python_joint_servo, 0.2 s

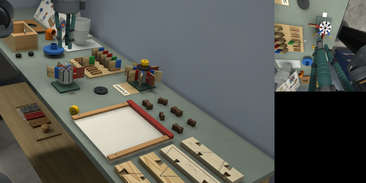R joints -9 38 0 121 -19 69 -9, 438 -98 168, 0 0 -100, -63 -78 0, 30. Torso joints 710. Base. Camera -134 -1292 685, 56 68 -47, 81 -58 12
arm.servo_j([-0.160, 0.659, 0.007, 2.109, -0.336, 1.205, -0.149])
arm.gripper.move(0.030)
torso.move(0.710)
base.move(0.000, 0.000, 0.000)

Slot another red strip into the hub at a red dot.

arm.servo_j([-0.176, 0.531, 0.159, 1.874, -0.370, 1.306, -0.189])
